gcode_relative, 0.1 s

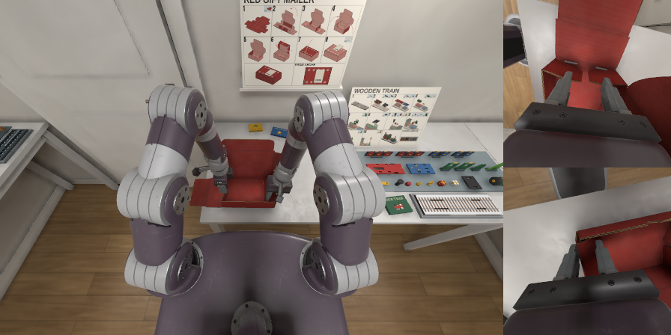R 341 -91 58, -11 16 -98, 1 99 15, 33. L 392 118 80, 1 0 -100, 100 1 1, 55. Base. Head 0 57. Camera 9 -1 810, 54 0 -84, 0 -100 0

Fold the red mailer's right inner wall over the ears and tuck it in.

T1 G91 G1 X0.5 Y-1.8 Z-4.1 A-2.4 B3.5 C0.4 S23.7
T2 G91 G1 X0.4 Y0.4 Z-0.2 A0.0 B0.0 C0.0 S55.7
